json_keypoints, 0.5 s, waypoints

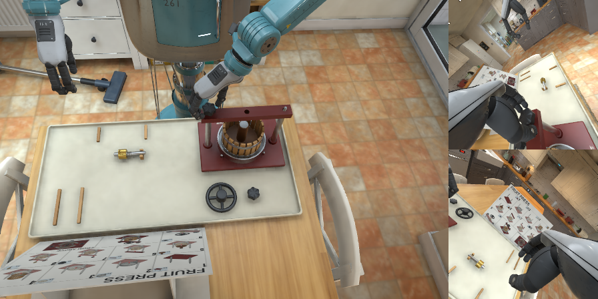R 422 -269 289, 0 0 -100, 100 0 0, 39, tips 15 20 124, 22 74 126, 4 73 125. L 459 38 210, 0 0 -100, -45 89 0, 39, tips 15 -20 124, 21 -73 125, 4 -74 125. Base. Camera 932 -12 860, -47 10 -88, 10 99 6
{"right": {"points": [422.2, -269.0, 409.2, 392.7, -268.9, 289.2, 451.5, -269.2, 289.1], "thumb": [15.3, 20.0, 124.0], "index": [21.5, 74.0, 125.6], "middle": [4.4, 73.5, 125.2]}, "left": {"points": [459.3, 38.2, 330.4, 445.9, 64.2, 210.4, 472.4, 11.8, 210.5], "thumb": [15.0, -19.8, 123.9], "index": [21.5, -73.5, 125.3], "middle": [3.8, -73.6, 125.2]}, "base": [0.0, 0.0, 0.000]}

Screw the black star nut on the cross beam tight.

{"right": {"points": [422.5, -269.1, 409.2, 392.9, -268.9, 289.2, 452.0, -269.3, 289.2], "thumb": [15.3, 19.5, 124.0], "index": [21.5, 74.2, 125.6], "middle": [4.5, 73.4, 125.2]}, "left": {"points": [460.4, 39.1, 330.6, 435.0, 53.4, 210.6, 485.2, 23.9, 210.6], "thumb": [14.3, -19.1, 123.9], "index": [21.5, -73.6, 125.3], "middle": [3.9, -73.1, 125.2]}, "base": [0.1, 0.0, 0.000]}
